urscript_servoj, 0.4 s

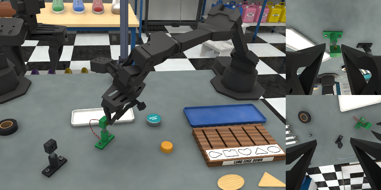R joints 41 5 82 0 92 45, 353 -218 234, 1 0 -100, 6 100 0, 66. L joints 53 46 46 17 77 -75, 373 -41 96, -11 -34 -94, 82 -56 10, 30. Camera 900 -33 514, -83 11 -54, 10 99 5
servoj([0.7143, 0.0846, 1.4335, -0.0084, 1.6129, 0.7772]) # right
rq_move(0) # right
servoj([0.9220, 0.7960, 0.8037, 0.3025, 1.3411, -1.3023]) # left
rq_move(137) # left

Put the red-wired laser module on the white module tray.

servoj([0.9399, 0.8204, 0.8003, 0.3024, 1.2981, -1.3135]) # left
rq_move(165) # left
